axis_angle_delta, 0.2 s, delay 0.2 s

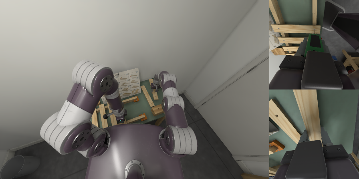R 579 -218 41, 1 0 -100, 11 -99 0, 44. L 230 95 203, 1 -1 -100, -98 -18 -1, 46. Base. Camera 11 -2 903, 56 0 -83, 0 -100 0

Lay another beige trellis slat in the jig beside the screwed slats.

right position: 0.2 0.0 -0.1; rotation: -1.00 0.03 0.01 0.1; gripper: 3.4
left position: 0.2 0.0 0.0; rotation: 0.16 0.72 0.68 0.5; gripper: 3.6
base: 0.0 0.0 0.0
